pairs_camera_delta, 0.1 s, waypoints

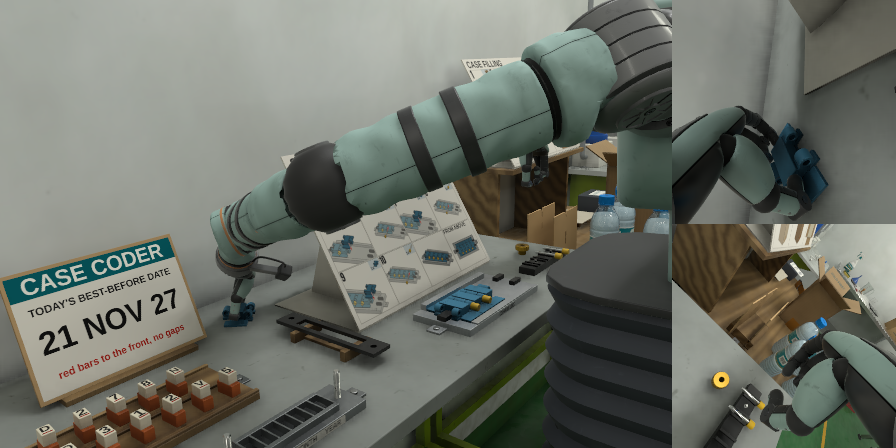R 390 -73 1182, 5 97 25, 66 -22 71, 11, tips 15 23 91, 14 56 92, 6 37 62. L -166 151 1004, -21 95 25, 1 25 -97, 23, tips 13 -15 91, 13 -64 91, 5 -37 57. Base. Camera 395, -5 -97 -25

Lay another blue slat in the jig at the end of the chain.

R: position x=+1 y=+0 z=+0 grip=+1 thumb thumb_x=+0 thumb_y=-1 thumb_z=+0 index index_x=+0 index_y=+0 index_z=+0 middle middle_x=+0 middle_y=+0 middle_z=+0 | L: position x=-1 y=-19 z=-5 rotation rx=-0.5 ry=-0.6 rz=+0.0 grip=-14 thumb thumb_x=+1 thumb_y=-11 thumb_z=-3 index index_x=+2 index_y=+11 index_z=-3 middle middle_x=+0 middle_y=+0 middle_z=-3 | base forward=+0 left=+0 turn_left=+0.0
